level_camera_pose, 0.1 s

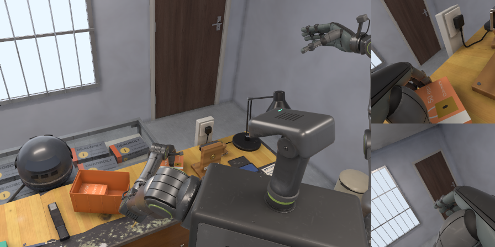R 438 398 1122, -86 42 30, 25 -16 95, 114, tips 18 -13 147, 25 124 148, 5 125 149, -15 125 145, -33 123 122. L -8 1165 1316, 23 97 11, 0 12 -99, 103, tips 19 6 148, 25 -116 149, 5 -115 150, -15 -114 144, -34 -123 122. Camera 1195, 3 57 82, 100 -5 0
R609599531414542530525484595114t500500500i500500500m500500500r500500500l500500500 L498791579523597511500512401103t500500500i500500500m500500500r500500500l500500500

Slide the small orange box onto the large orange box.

R609599531414542530525483595114 L498791579523597511500512401086t499478503i500507503m500501500r500501500l500498499
